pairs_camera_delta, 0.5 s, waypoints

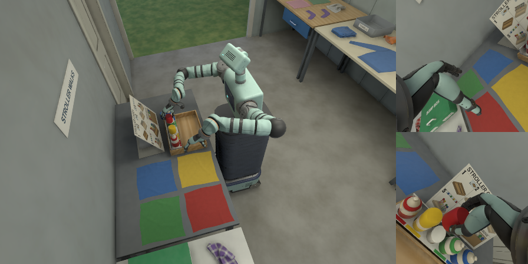R -201 -101 1540, 6 62 78, -95 27 -14, 40, tips 14 14 104, 17 66 105, 3 67 105. L -14 84 1178, 7 63 77, 97 -23 10, 81, tips 13 10 103, 18 -89 104, 3 -90 105. Base. Camera 1356, -7 -64 -77

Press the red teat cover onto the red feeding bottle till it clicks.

R: position x=+26 y=+83 z=-55 rotation rx=-0.8 ry=-1.1 rz=-1.2 grip=-15 thumb thumb_x=+3 thumb_y=+34 thumb_z=-11 index index_x=-1 index_y=-22 index_z=-5 middle middle_x=+1 middle_y=-13 middle_z=-3 | L: position x=+0 y=+0 z=+0
